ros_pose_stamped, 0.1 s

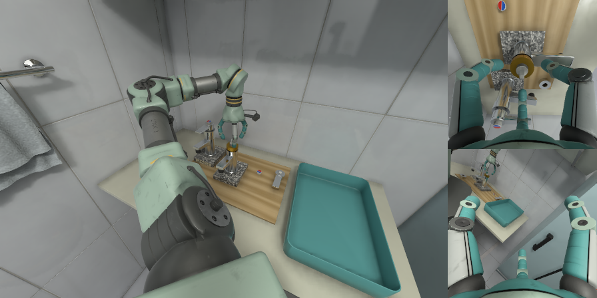R 301 -285 405, 34 94 -7, 94 -33 7, 142, tips 0 -82 147, 71 41 147, -71 41 147. L 262 643 208, 1 0 -100, -25 -97 0, 72, tips 0 44 146, 38 -22 146, -38 -22 147. Base. Head 72 35. Camera 42 92 577, 25 77 -58, 95 -31 0
right_pose: {position: {x: 0.3010, y: -0.2849, z: 0.4054}, orientation: {x: -0.584, y: -0.441, z: -0.570, w: 0.374}}
right_gripper: {position: 0.1421}
right_thumb: {thumb_x: 0.0000, thumb_y: -0.0818, thumb_z: 0.1467}
right_index: {index_x: 0.0707, index_y: 0.0408, index_z: 0.1467}
right_middle: {middle_x: -0.0707, middle_y: 0.0408, middle_z: 0.1467}
left_pose: {position: {x: 0.2616, y: 0.6435, z: 0.2082}, orientation: {x: 0.992, y: -0.124, z: 0.007, w: 0.000}}
left_gripper: {position: 0.0718}
left_thumb: {thumb_x: 0.0000, thumb_y: 0.0436, thumb_z: 0.1465}
left_index: {index_x: 0.0381, index_y: -0.0223, index_z: 0.1465}
left_middle: {middle_x: -0.0383, middle_y: -0.0217, middle_z: 0.1468}
base: {forward: 0.0000, left: 0.0000, turn_left: 0.000}
head: {pan: 1.259, tilt: 0.615}

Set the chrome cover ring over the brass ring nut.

right_pose: {position: {x: 0.3009, y: -0.2852, z: 0.4053}, orientation: {x: -0.584, y: -0.441, z: -0.570, w: 0.373}}
left_pose: {position: {x: 0.2508, y: 0.6456, z: 0.2386}, orientation: {x: 0.997, y: 0.072, z: 0.003, w: -0.001}}
left_gripper: {position: 0.0721}
left_thumb: {thumb_x: 0.0000, thumb_y: 0.0430, thumb_z: 0.1459}
left_index: {index_x: 0.0383, index_y: -0.0223, index_z: 0.1464}
left_middle: {middle_x: -0.0381, middle_y: -0.0217, middle_z: 0.1469}
base: {forward: 0.0001, left: -0.0001, turn_left: 0.000}
